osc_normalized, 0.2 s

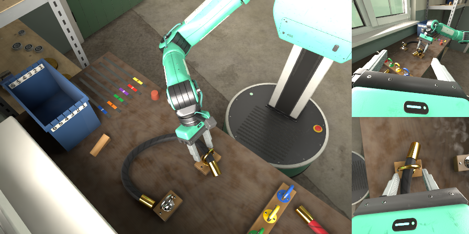R 628 -92 59, 15 47 -87, 99 -3 15, 56. L 483 275 275, 56 -81 -17, -82 -53 -20, 110. Camera 927 88 805, -39 -37 -84, -62 78 -6

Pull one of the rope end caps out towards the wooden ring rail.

[-0.004, -0.026, 0.039, -0.026, -0.012, -0.028, -0.02, 0.000, 0.000, 0.000, 0.000, 0.000, 0.000, -1.00]
